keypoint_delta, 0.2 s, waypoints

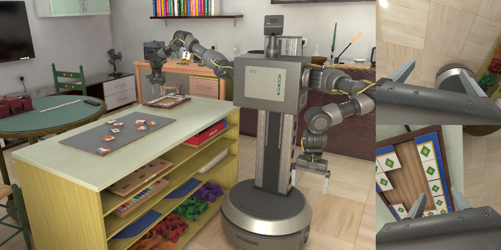R -229 567 2226, 0 100 0, -85 0 52, 61. L 468 689 1128, 0 100 0, -83 0 56, 110. Base. Camera 1375, -1 34 94, 100 3 0

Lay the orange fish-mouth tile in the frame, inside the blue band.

R500496501500501499500501499 L500500500 B500500500
